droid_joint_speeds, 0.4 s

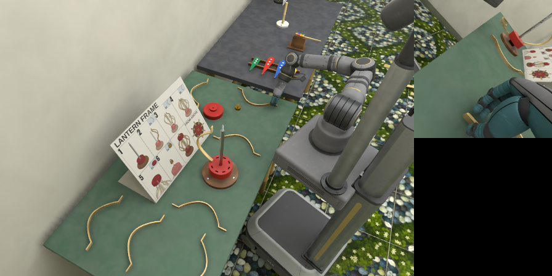R joints 84 87 72 93 -49 73 -105, 402 -139 23, 8 1 -100, -18 98 0, 16, tips 12 25 105, 19 53 106, 6 53 105. Torso joints 584. Base. Camera -162 863 1066, 46 -44 -77, -69 -72 0

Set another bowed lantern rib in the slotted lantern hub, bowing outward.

[-0.03, 0.03, -0.04, -0.04, -0.01, -0.03, -0.03, 0.81, 0.000, 0.000, 0.000, 0.003, 0.002, 0.000, 0.000, 0.000, 0.000, 0.000, 0.000, 0.000, 0.000]
